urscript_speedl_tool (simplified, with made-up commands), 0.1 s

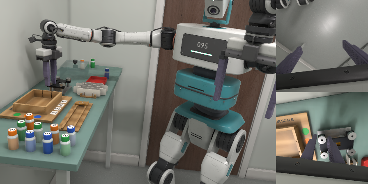R -386 396 1124, 0 100 0, 34 0 94, 33. L 297 228 603, 0 100 0, 74 0 -67, 128. Base. Camera 457, 3 34 94, 100 -9 0

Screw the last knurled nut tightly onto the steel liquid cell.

right: speedl(in_tool([-0.001, -0.002, -0.004, -0.01, 0.00, -2.23]), a=5)
right: rq_move(189)
left: speedl(in_tool([0.000, 0.000, 0.000, 0.00, 0.00, 0.00]), a=5)
left: rq_move(0)
set_base([0.000, 0.000, 0.00])
